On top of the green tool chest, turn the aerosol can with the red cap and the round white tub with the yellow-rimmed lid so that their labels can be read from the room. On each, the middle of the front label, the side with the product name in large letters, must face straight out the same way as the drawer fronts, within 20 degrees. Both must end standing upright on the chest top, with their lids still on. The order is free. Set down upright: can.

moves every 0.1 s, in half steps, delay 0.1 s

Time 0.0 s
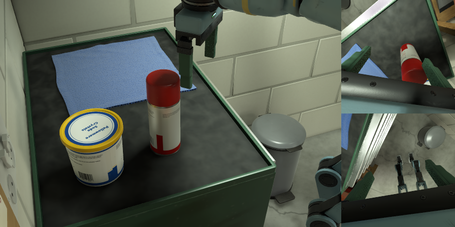C538 R550584497500600500543500590110e600542554 L513594403500600500458500409110e566545348

hold
L492490497500496500500
L479474493500492500500
L460470489500484500500
L442476483500476500500
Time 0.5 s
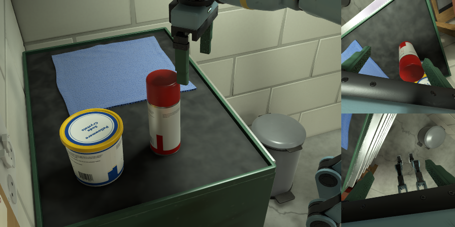C538 R550584497500600500543500590110e600542553 L508589402500600500464500407110e565542350

L441490480500476500500
L453508484500482500500
L473514491500488500500
L491506497
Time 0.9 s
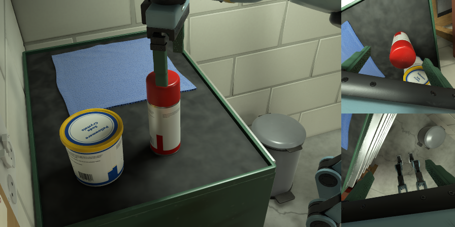C538 R550584497500600500543500590110e600542553 L498590398500600500478500402110e562540355

L498500499
hold
L500500500500500500487
L493498496
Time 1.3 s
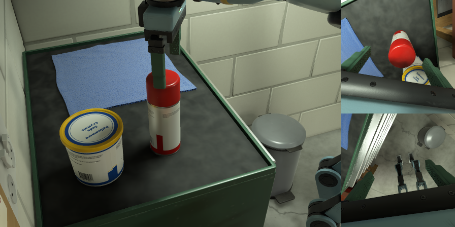C538 R550584497500600500543500590110e600542553 L498590398500600500478500402105e562540355

L484492486499502502500
L484514486
L492554493500500500500
L499580497
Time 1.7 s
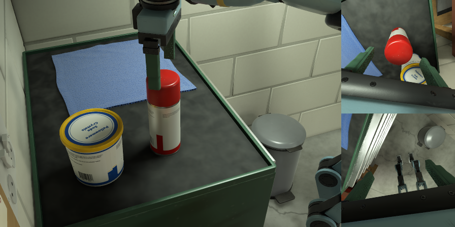C538 R550584497500600500543500590110e600542553 L495594396500600500477500403097e560542355

L498578499
L500564500
L502550501
L502536501
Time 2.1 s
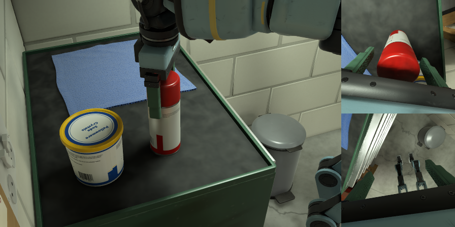C538 R550584497500600500543500590110e600542553 L495608396500600500478500403097e559547353

L500522500
L500510500
L500504500
hold
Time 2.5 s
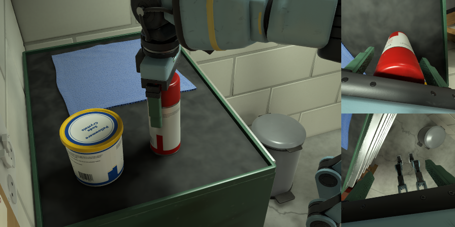C538 R550584497500600500543500590110e600542553 L495612396500600500477500403097e559548353

L500500500500500500460
L500500500500500500460
L500500500500500500460
L500500500500500500471
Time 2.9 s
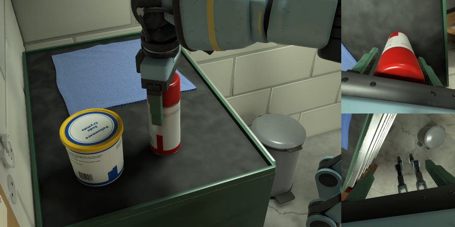C538 R550584497500600500543500590110e600542553 L495612396500600500477500403068e559548353

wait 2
L500498500
L500492500
L500484500
L500478500
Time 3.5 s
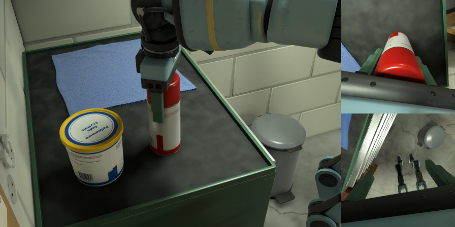C538 R550584497500600500543500590110e600542554 L495611396500600500478500403066e559547353

L500480500
L500486500
L500492500
hold
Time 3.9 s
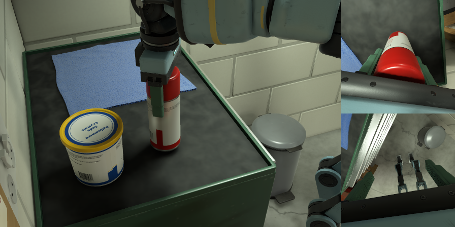C538 R550584497500600500543500590110e600542553 L495608396500600500478500403066e559547353

hold
L515498511500516500500
L530498523500532500500
L538498525500536500500
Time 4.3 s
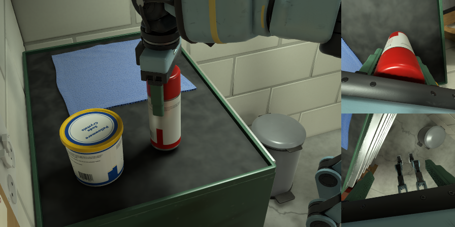C538 R550584497500600500543500590110e600542553 L497608397500600500470500405066e560547352

L534498524500538500500
L520498515500546500500
L507498504500556500500
L500500500501566498500
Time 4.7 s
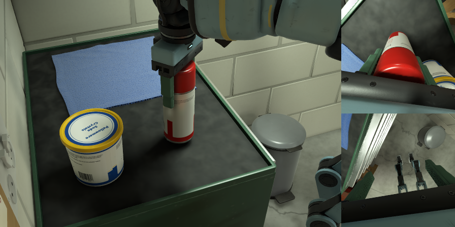C538 R550584497500600500543500590110e600542553 L503608402499600500441499419066e561548351

L500498500501570498500
L500498500500558500500
L500498500499542502500
L502498501500522500500
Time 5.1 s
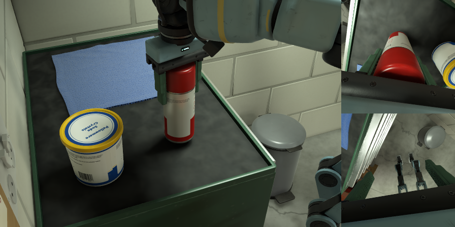C538 R550584497500600500543500590110e600542554 L503608401500600500411500454066e560550350

hold
L500498500500500500500
hold
hold
L500502500
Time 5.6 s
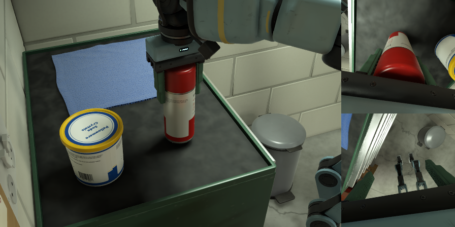C538 R550584497500600500543500590110e600542553 L503608401500600500409500459066e560550350

L500508500
L500510500
L500510500
L500510500
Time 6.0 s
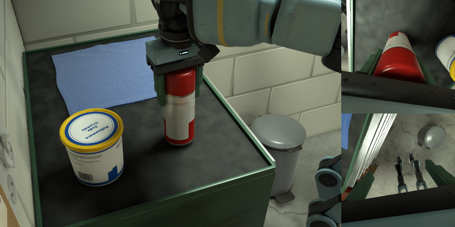C538 R550584497500600500543500590110e600542553 L503610401500600500409500459066e560550350

L502510501
L502508501
L500506500
hold
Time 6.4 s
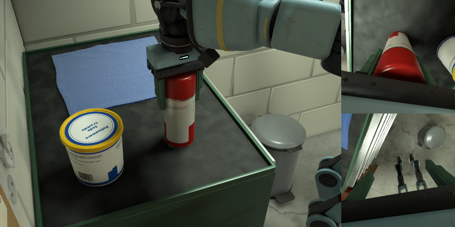C538 R550584497500600500543500590110e600542553 L503612401500600500409500459066e560551350

hold
L500498500
hold
hold
hold
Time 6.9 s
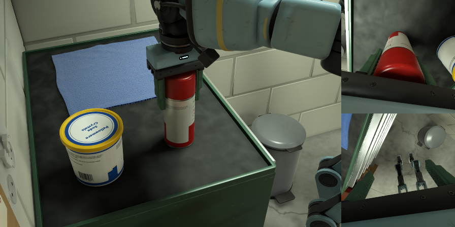C538 R550584497500600500543500590110e600542554 L503612401500600500409500459066e560551350

hold
L500500500500500500520
hold
hold
hold
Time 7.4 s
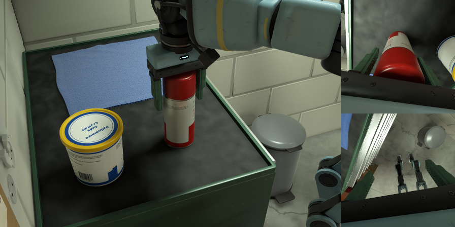C538 R550584497500600500543500590110e600542553 L503612401500600500409500459086e560551350

L500490500500500500525
L500468500
L500442500
L500418500
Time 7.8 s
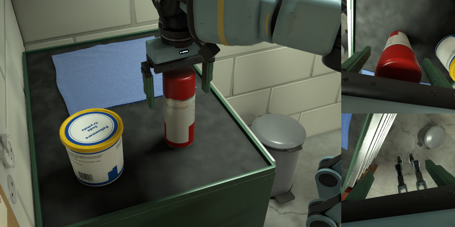C538 R550584497500600500543500590110e600542554 L503605401500600500409500459110e561549350

L494406498496502499500
L480406496491506497500
L463414492485512495500
L445426488478516491500
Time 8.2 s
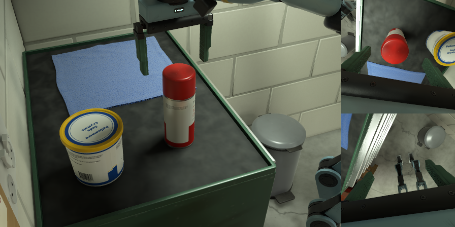C538 R550584497500600500543500590110e600542553 L499585400502600494407499464110e560539358

L435440487473518491500
L433458486471520492500
L434480484470520494500
L432506484470520494500
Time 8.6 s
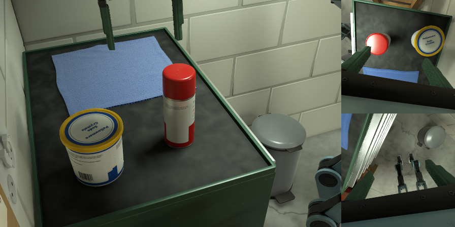C538 R550584497500600500543500590110e600542553 L485575397506596474403500477110e551533379

L430534483470520496500
L432558482472520497500
L436574483473518497500
L440582484475518500500e462560538
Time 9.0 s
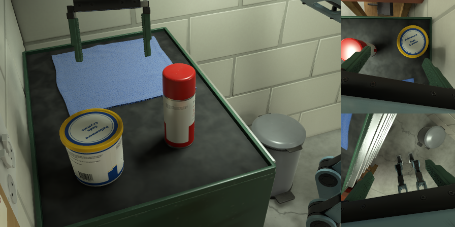C538 R550584497500600500543500590110e600542554 L471586394505589454400501491110e541541393

L447576487477516501500e468564527
L461562489483512501500e474558515
L475542492489506503500e485538508
L489520494
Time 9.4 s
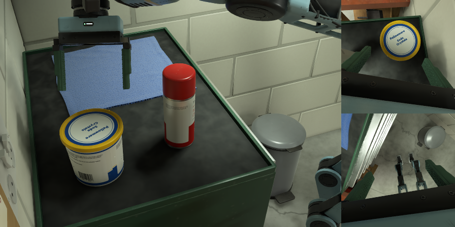C538 R550584497500600500543500590110e600542554 L462599392500582443400500500110e535553398

hold
hold
hold
L501524498
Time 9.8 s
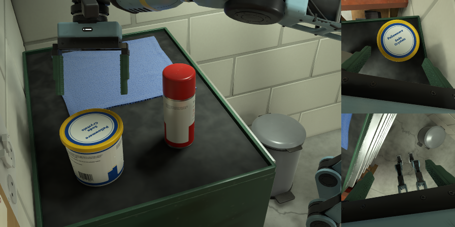C538 R550584497500600500543500590110e600542554 L462599392500582442400500500110e535553398

L501546496
L503558492501500498500
L501560490
L501560479
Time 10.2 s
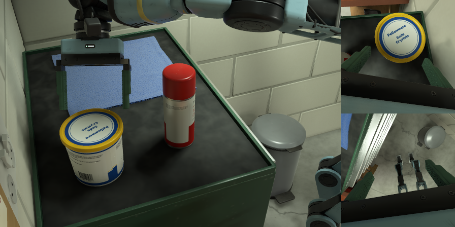C538 R550584497500600500543500590110e600542554 L462610391500582443400500500110e534557395

L501558466
L499548464
L499538472
L499524483
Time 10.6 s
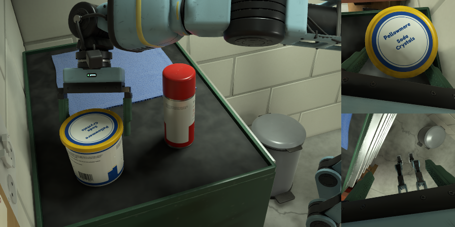C538 R550584497500600500543500590110e600542554 L462621384500582443400500500110e534561391

L501514492
L501506496
hold
hold
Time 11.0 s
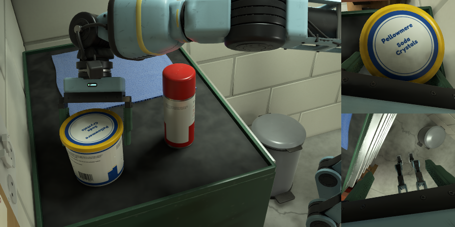C538 R550584497500600500543500590110e600542554 L462623383500582443400500500110e534562390

L500500500500500500480
hold
hold
hold
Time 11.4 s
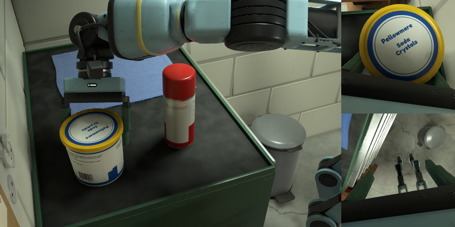C538 R550584497500600500543500590110e600542553 L462623383500582443400500500102e534562390

L500498500
L500492500
L500484500
L500478500
L499478502
L499482502
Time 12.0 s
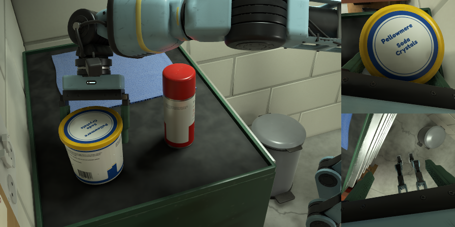C538 R550584497500600500543500590110e600542554 L462620383500582443400500500102e534561390

hold
hold
hold
L502498501498506499500
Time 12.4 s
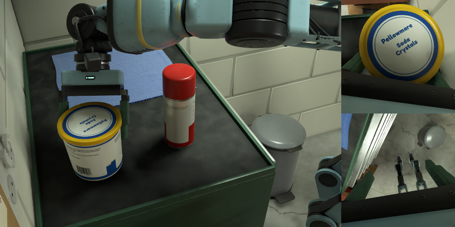C538 R550584497500600500543500590110e600542554 L462619383500582443400500500102e534560390

L504498501498516499500
L504498501499524502500
L504496501499532502500
L504496499500536500500
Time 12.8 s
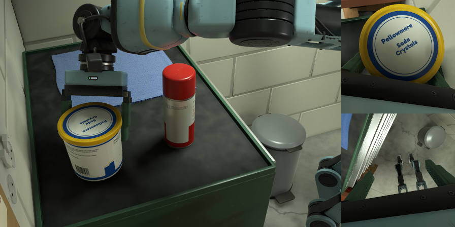C538 R550584497500600500543500590110e600542554 L462619383492582443401500514102e537556383

L504496499501538498500
L504498499500538500500
L504498499500538500500
L504496499500538500500
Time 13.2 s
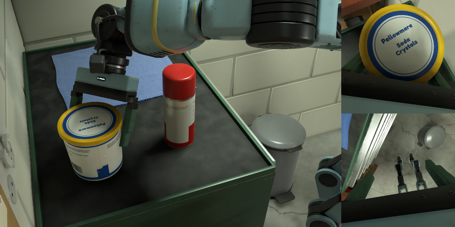C538 R550584497500600500543500590110e600542554 L463619383476582448409500542102e542554373

L504496499500538500500
L504498499500538500500
L504498499500536500500
L503496499499536502500
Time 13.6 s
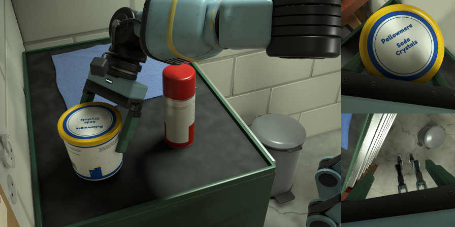C538 R550584497500600500543500590110e600542554 L464619382462582457425500566102e547554363

L503496499499538502500
L503498497500538500500
L503498497500538500500
L503496497499538502500
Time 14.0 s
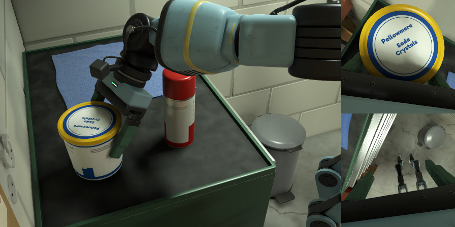C538 R550584497500600500543500590110e600542554 L464619381452582470446500584102e553557354

L503496499499538502500e529530457
L503496499500538500500
L501498496500538500500
L501498496499538502500
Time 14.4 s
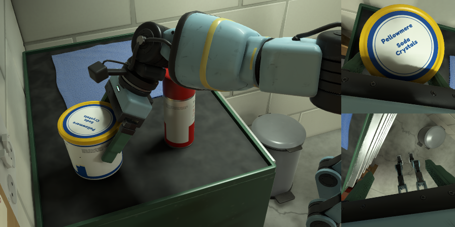C538 R550584497500600500543500590110e600542554 L465619381445582485473500596102e559563346

L501496496499538502500
L501496496500538500500
L501496496499536502500
L501498498499536502500
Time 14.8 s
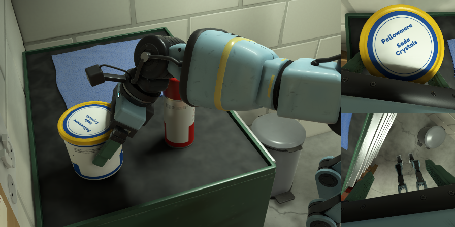C538 R550584497500600500543500590110e600542554 L465619380443582501502500600102e564568341

L499500497499538502500
L499502496500534500500
L501504496502526501500
L501506498501518503500
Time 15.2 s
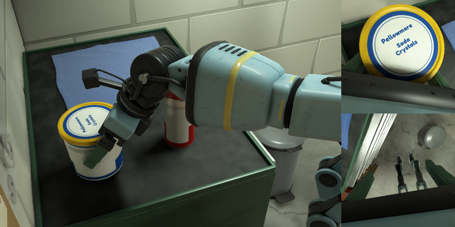C538 R550584497500600500543500590110e600542554 L465620379445582516527500596102e566571339

L500508500499508502500
L500510500
L500508500
L502508501
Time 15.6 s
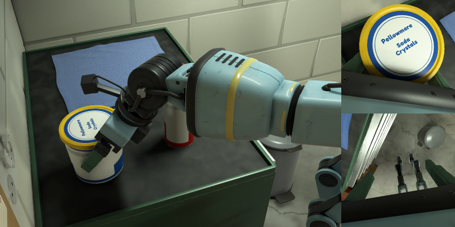C538 R550584497500600500543500590110e600542553 L465622379446582519533500595102e566572339

L502506501
L502504501
hold
hold
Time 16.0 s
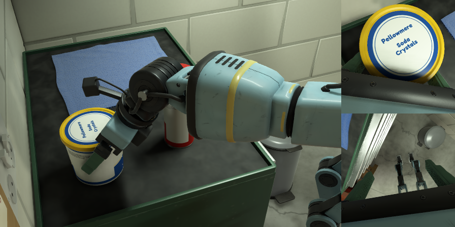C538 R550584497500600500543500590110e600542553 L465623379445582518533501595102e566572339

L500498500500500500500
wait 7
L500500500500500500510
hold
hold
